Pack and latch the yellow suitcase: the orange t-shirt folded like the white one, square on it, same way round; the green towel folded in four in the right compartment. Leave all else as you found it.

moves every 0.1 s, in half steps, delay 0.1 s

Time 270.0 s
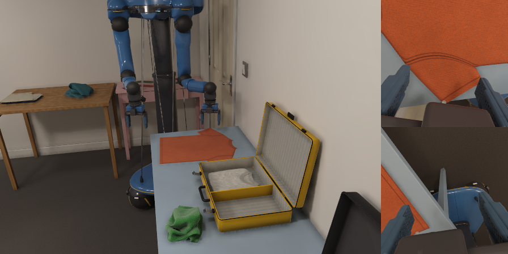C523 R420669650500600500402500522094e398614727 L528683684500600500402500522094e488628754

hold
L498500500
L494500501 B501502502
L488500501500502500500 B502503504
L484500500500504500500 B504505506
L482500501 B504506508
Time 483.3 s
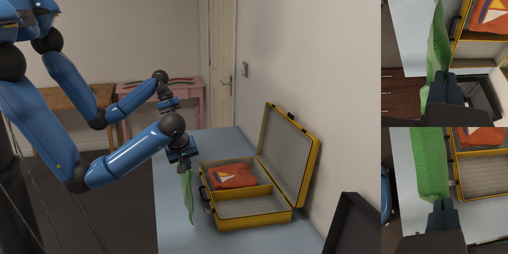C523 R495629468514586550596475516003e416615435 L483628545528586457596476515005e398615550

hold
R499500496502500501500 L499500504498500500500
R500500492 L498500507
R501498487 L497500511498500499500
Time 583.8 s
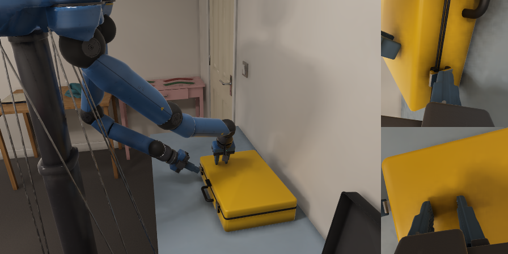C523 R532677556494592540599500515035e481589487 L505687555580559513442581491000e392610556

L520502505
R493532498 L521502503
L523502502
L526504504
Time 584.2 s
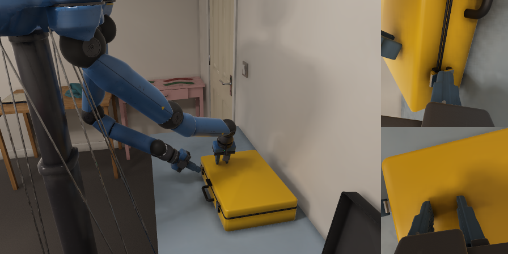C523 R532677556494591540599500514035e482589487 L507686555579560513441580491000e393611556

L528504503
R491534496 L528504503
R488536495 L525504502
L525504502
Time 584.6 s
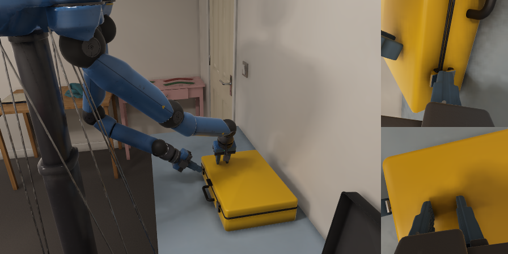C523 R533677556495591541599499515034e482588487 L508686556579560513441580491000e394611555

hold
R488538495
hold
hold
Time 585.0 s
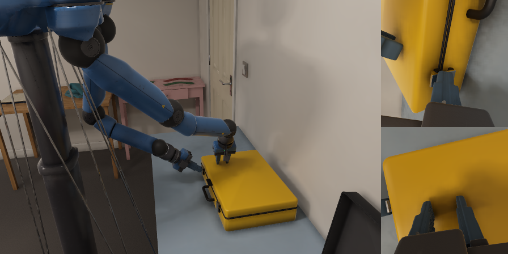C523 R533677556495591541599499515034e483587488 L508686556579560513441580491000e394611555

L523504500
L512502499
R486536495 L500500498
R488526495 L489500497
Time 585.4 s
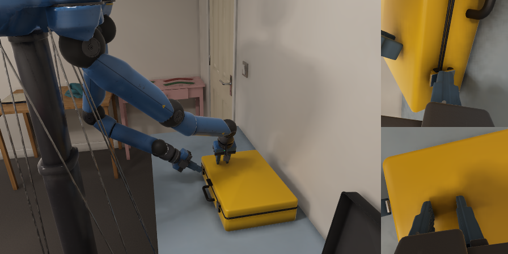C523 R533677556494591541599500515034e483587488 L508686556579559513441580491000e394611555

R490512494498498500503 L479500497500502500510
R490492492 L470496497500500502508
R491470488497500497507 L464486497499500504516
R496444483496500493500 L456478497500500506500
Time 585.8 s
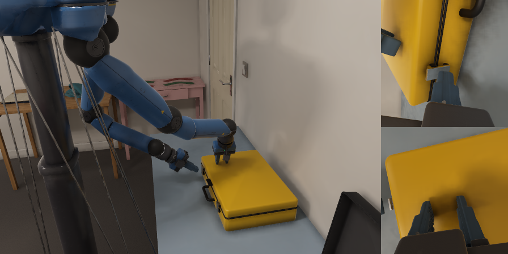C523 R532676556494592539599500515039e479592485 L503685555579560513440580491000e389610557

R491438473494500491504 L454474497498500509518
R489450464493502489500 L463476499498500509500
R486464454491502488504 L474478503498500509511
R483474440490502486500 L480478503499500511500
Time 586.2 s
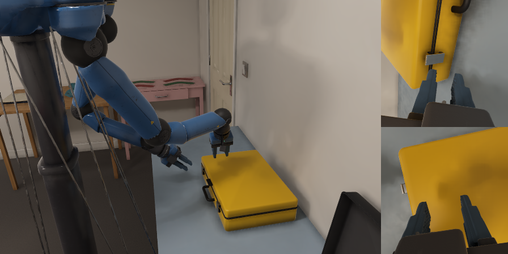C523 R530663549502594535599493514049e470600478 L494680554575565512436576490030e380606559

R476478430490502486504 L480480503499500511507
R467480420490500486500 L482478503499500511500
R462480415492500485504 L482478503499500511507
R459484413492502485500 L485478504498500509500
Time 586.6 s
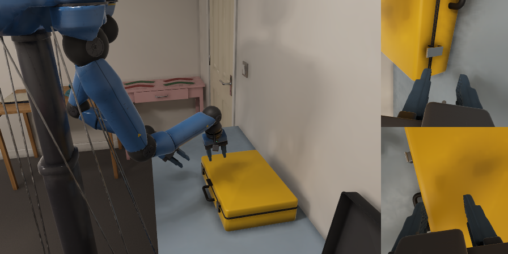C523 R524658533512595528597483514057e458608467 L490675555569572511429570489044e375604559

R461488413490502486504 L485478504498500509507
R462490417490502486500 L486476503499500511500
R464492423490502486505 L489476505501500510507
R465492426490502486500 L489476505500500508500
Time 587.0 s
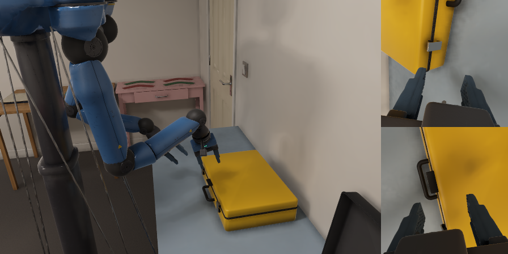C523 R516655514524595522595473514066e442613454 L486669556563577510424564488058e373602557

R465492428492504485504 L488476503498500509506
R463494429492504485500 L488474503498500509500
R461494427493504487504 L488474503499500511506
R461494429493504487500 L490474502499500511500
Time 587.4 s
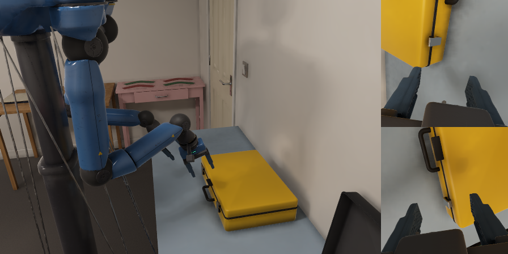C523 R508653498534593516592463514074e427614442 L484664557558581509420559488070e371602556

R462496431492504485504 L493472504498500509507
R460496432492504485500 L493474504498500509500
R460496434494504485500 L493474504500500508500
R468498446495502489500 L495478503500498508500
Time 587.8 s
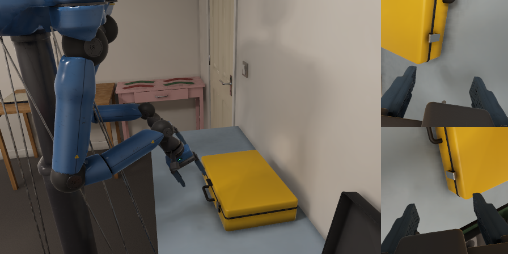C523 R499652482545589510588454513078e412610430 L482658557552585508416553487078e371602553

R476500463496502493500 L497486503
R489500482 L500494502499500502500
R499500496500500498503 L500498500500500502503
L502500500500500500500
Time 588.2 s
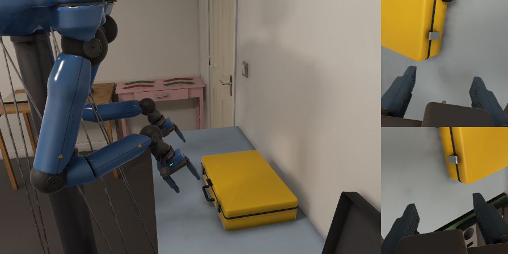C523 R495652475549587508586450513078e402605423 L481655558549587508414550486078e372602553

hold
hold
L498500500
hold
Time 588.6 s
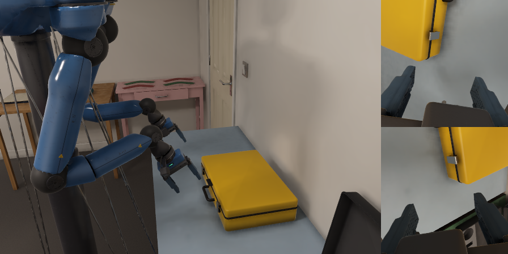C523 R495652476550587508586450513081e402605423 L481655558549587508414550486081e372602553

hold
hold
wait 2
L498498499
L495496497
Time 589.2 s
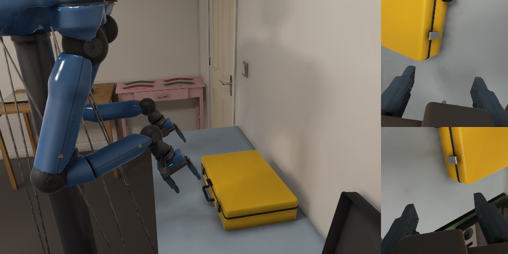C523 R495652476549587508586450513081e402605423 L481655558549587508414550486081e372602553

hold
hold
hold
hold
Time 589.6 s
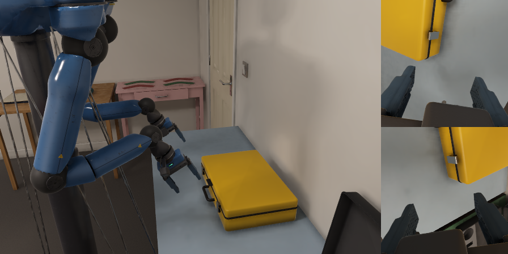C523 R495652476549587508586450513081e402605423 L480654557549587508414550486081e372602553

hold
hold
hold
hold
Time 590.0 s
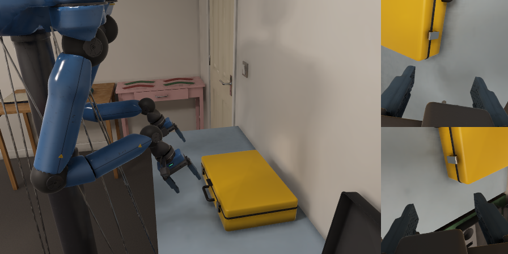C523 R495652476549587508586450513081e402605423 L480654557549587508414550486081e372602553

hold
hold
hold
hold
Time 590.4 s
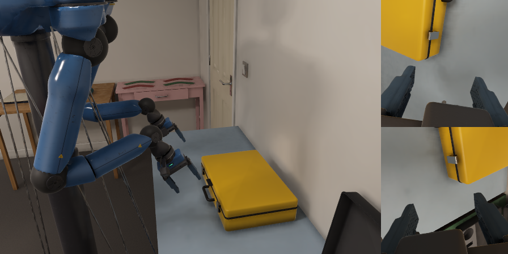C523 R495652476549587508586450513081e402605423 L480654557549587508414550486081e372602553

done
